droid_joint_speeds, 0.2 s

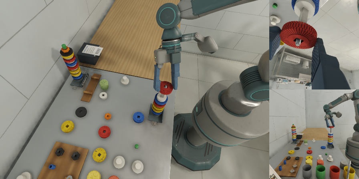R joints -15 10 109 31 81 -121, 373 224 256, -40 41 -82, -79 -60 9, 56. Torso joints 89. Camera 384 591 714, 21 -51 -83, -90 -44 4

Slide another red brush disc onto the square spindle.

[0.00, 0.06, 0.09, 0.01, -0.13, -0.08, 0.54, 0.000]
